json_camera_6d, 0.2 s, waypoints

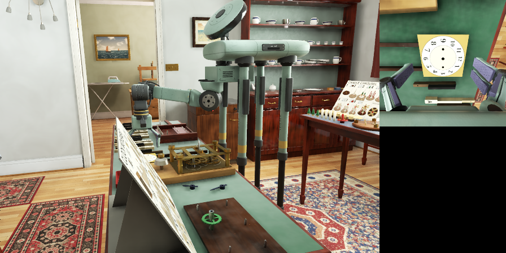R -206 97 1219, 2 98 22, -97 7 -24, 120. Base. Camera 415, -2 -98 -22
{"arm": {"position": [-0.206, 0.097, 1.219], "rotation": [0.249, 0.204, -0.947, -0.968, 0.071, -0.240], "gripper": 0.120}, "base": [0.000, 0.000, 0.000]}

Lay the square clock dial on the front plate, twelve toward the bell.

{"arm": {"position": [-0.206, 0.103, 1.220], "rotation": [0.249, 0.204, -0.947, -0.967, 0.098, -0.233], "gripper": 0.120}, "base": [0.000, 0.000, 0.000]}
